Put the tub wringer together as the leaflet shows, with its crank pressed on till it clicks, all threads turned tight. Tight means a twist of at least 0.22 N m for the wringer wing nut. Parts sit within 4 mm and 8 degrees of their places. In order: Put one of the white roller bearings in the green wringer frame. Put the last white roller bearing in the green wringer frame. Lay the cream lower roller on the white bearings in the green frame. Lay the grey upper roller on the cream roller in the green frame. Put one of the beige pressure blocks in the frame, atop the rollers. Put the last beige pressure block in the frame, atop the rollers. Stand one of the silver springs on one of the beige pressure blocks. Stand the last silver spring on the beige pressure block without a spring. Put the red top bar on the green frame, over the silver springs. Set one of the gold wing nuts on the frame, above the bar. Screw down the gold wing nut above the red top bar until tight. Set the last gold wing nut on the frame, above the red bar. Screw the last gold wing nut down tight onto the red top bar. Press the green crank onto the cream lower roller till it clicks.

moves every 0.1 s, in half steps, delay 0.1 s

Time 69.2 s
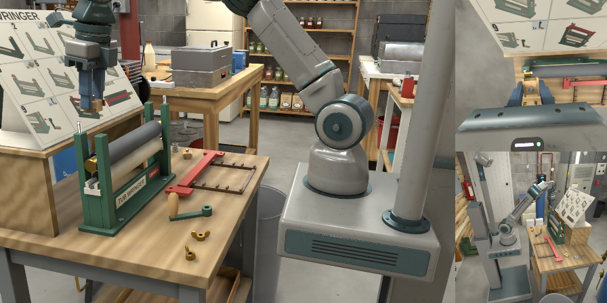C519 R433548434488599504525499597031e509490487

R497522492e473534520
hold
hold
hold
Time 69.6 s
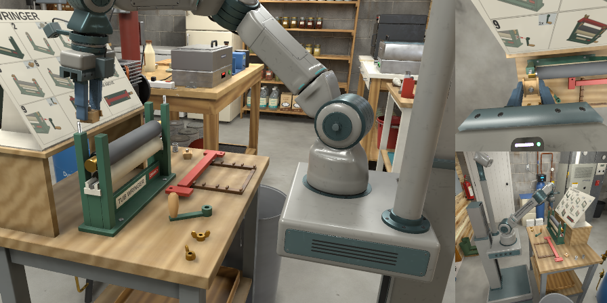C519 R433551433488599504526499596031e505494489

R500510500502500502500
R498518500502500504500
R498526498
R500528500
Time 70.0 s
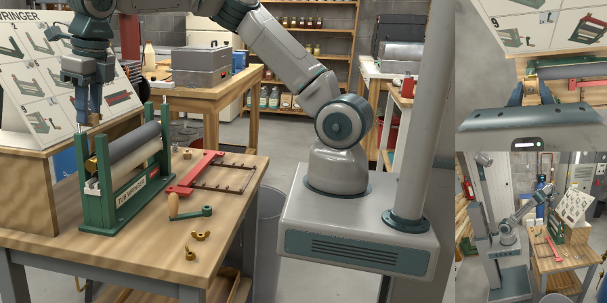C519 R432554433486599505526499596031e505494489

R500530500
R500530502
R500534502
R500540500
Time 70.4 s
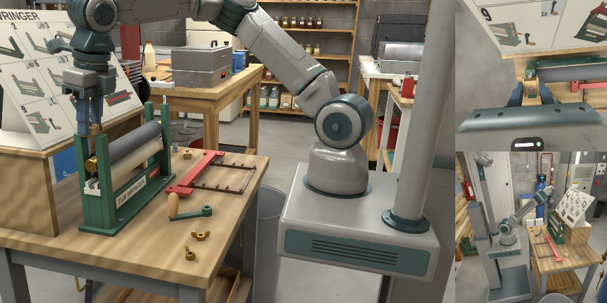C519 R432559433486599505526499596031e504495490

R500540500
R500540500
R500532502
R502526500
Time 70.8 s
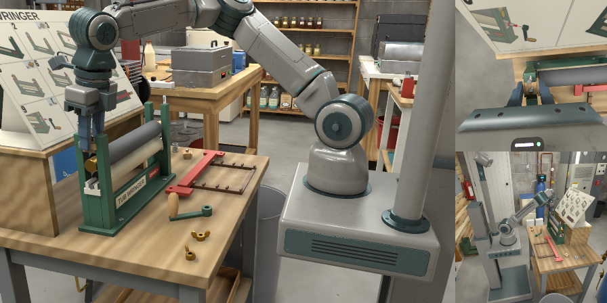C519 R432568433486599505526499596031e502498491

R502518500
R500512500
hold
hold
